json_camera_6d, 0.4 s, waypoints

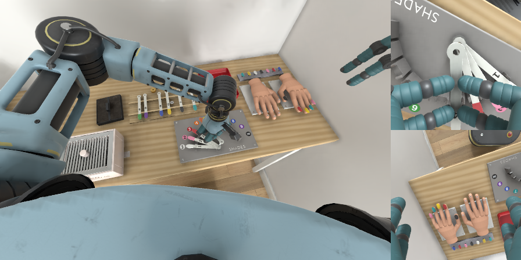R 384 -109 290, 0 46 89, -99 -10 5, 112, tips 19 -66 131, 19 66 131, -19 66 131, -19 -66 131. L 67 14 550, 0 46 89, -80 54 -28, 2, tips 19 9 109, 19 -9 109, -19 -9 109, -19 9 109. Base. Head 6 63. Camera 1373, 0 -45 -89
{"right": {"position": [0.384, -0.109, 0.290], "rotation": [-0.106, 0.885, -0.453, -0.994, -0.095, 0.048], "gripper": 0.112, "thumb": [0.019, -0.066, 0.131], "index": [0.019, 0.066, 0.131], "middle": [-0.019, 0.066, 0.131], "ring": [-0.019, -0.066, 0.131]}, "left": {"position": [0.067, 0.014, 0.550], "rotation": [0.605, 0.709, -0.364, -0.796, 0.538, -0.275], "gripper": 0.002, "thumb": [0.019, 0.009, 0.109], "index": [0.019, -0.009, 0.109], "middle": [-0.019, -0.009, 0.109], "ring": [-0.019, 0.009, 0.109]}, "base": [0.000, 0.000, 0.000], "head": [0.107, 1.098]}

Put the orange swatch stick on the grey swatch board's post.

{"right": {"position": [0.384, -0.109, 0.290], "rotation": [-0.106, 0.885, -0.453, -0.994, -0.095, 0.048], "gripper": 0.112, "thumb": [0.019, -0.066, 0.131], "index": [0.019, 0.066, 0.131], "middle": [-0.019, 0.066, 0.131], "ring": [-0.019, -0.066, 0.131]}, "left": {"position": [0.063, 0.018, 0.554], "rotation": [0.605, 0.708, -0.363, -0.796, 0.538, -0.277], "gripper": 0.000, "thumb": [0.019, 0.007, 0.108], "index": [0.019, -0.006, 0.107], "middle": [-0.019, -0.005, 0.107], "ring": [-0.019, 0.005, 0.107]}, "base": [0.000, 0.000, 0.000], "head": [0.106, 1.098]}
